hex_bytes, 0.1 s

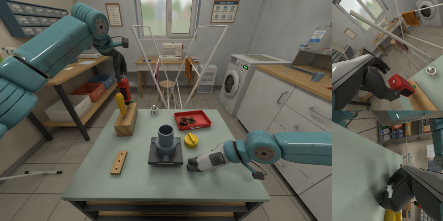R 113 422 262, -25 79 56, -92 0 -39, 10, tips 17 29 106, 18 65 108, 6 44 74. L -201 176 525, -1 100 5, 6 5 -100, 64, tips 15 -7 125, 24 -87 126, 6 -86 126. Base. Head 0 35. Camera 1283, 0 57 82, 100 0 0

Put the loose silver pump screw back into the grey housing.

800800800800800800F5380081A8008007E6800800800800800800800800800800548800800800800800800800800800800800800800800
